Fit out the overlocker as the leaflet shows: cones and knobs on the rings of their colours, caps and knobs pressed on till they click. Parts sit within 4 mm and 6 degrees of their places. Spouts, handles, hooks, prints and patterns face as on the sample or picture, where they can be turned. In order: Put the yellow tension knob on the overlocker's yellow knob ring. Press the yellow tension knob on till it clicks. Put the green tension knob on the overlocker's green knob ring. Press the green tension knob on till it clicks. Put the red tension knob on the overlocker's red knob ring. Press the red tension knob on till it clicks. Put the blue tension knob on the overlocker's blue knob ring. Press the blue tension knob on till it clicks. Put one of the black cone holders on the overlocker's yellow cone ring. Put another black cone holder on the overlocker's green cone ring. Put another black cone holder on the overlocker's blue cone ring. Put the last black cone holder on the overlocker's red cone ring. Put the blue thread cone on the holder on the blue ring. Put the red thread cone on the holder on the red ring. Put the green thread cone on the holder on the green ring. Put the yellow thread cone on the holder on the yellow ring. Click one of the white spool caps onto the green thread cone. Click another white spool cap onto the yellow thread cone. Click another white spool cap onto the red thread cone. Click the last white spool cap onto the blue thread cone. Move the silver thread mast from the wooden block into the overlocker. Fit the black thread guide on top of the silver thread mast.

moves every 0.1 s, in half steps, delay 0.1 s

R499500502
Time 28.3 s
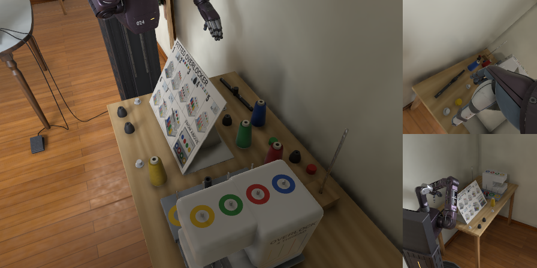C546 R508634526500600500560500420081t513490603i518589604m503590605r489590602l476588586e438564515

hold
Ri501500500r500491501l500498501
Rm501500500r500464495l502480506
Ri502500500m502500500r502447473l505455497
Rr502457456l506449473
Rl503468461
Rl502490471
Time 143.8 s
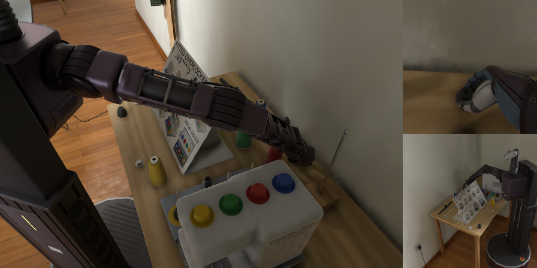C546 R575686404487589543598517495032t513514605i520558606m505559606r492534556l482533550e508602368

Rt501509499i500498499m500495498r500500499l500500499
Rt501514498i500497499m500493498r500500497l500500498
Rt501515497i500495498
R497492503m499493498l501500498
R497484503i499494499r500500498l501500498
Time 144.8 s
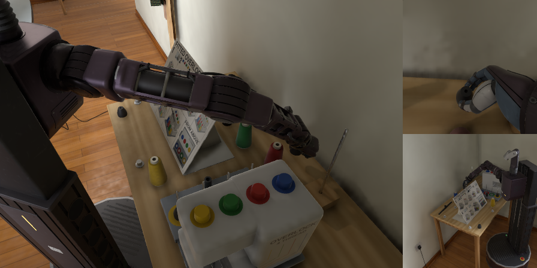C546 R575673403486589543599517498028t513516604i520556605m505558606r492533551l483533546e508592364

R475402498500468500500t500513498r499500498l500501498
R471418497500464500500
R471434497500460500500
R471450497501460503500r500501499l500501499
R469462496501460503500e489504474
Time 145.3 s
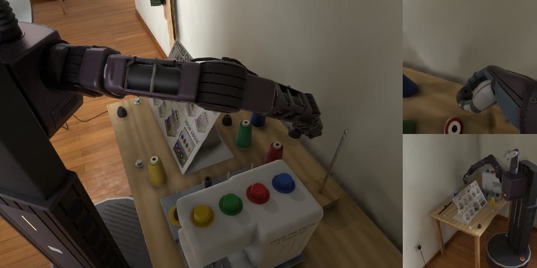C546 R568652402474589537595516527028t513516605i520556605m505558606r491533548l482534543e505577355

R467470495500460500500e489510474
R468476494500460500500e493516480
R467480491500460500500e496510488
R467482491500460500500r500501499e495504491
R464484492499460502500
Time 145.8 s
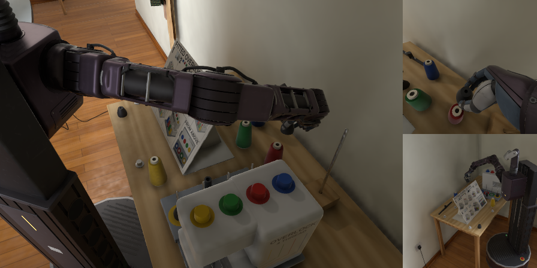C546 R559645399462589524578516561028t513516605i520556605m505558606r492535547l482535543e502578348

R465486490499462502500
R464488488500460500500
R464492488500460500500
R462494487499460502500
R463494485499462502500
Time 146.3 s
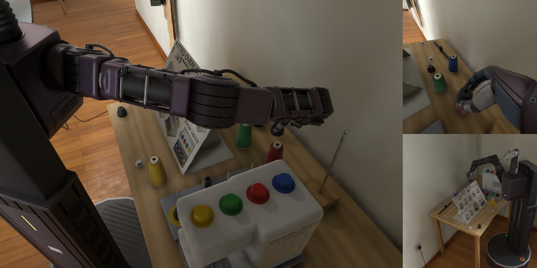C546 R551643396457589511555516582028t513516605i520556605m505558606r492535547l482535543e501578347

R461496484500462500500
R459496484500460500500
R460496482500460500500
R460498482500460500500
R460500482499460502500
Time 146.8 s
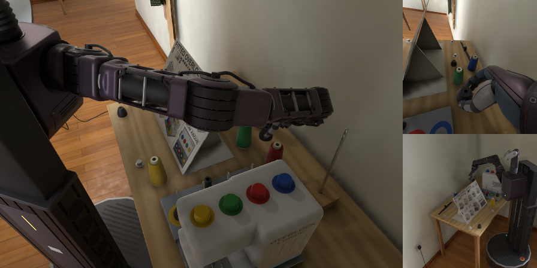C546 R541642391456589496523516596028t513516605i520556605m505558606r492535547l482535543e500578345

R460500482499462502500
R460500482500462500500
R459500479500460500500
R459500479500460500500e498488499
R461500480500462500500e500488500
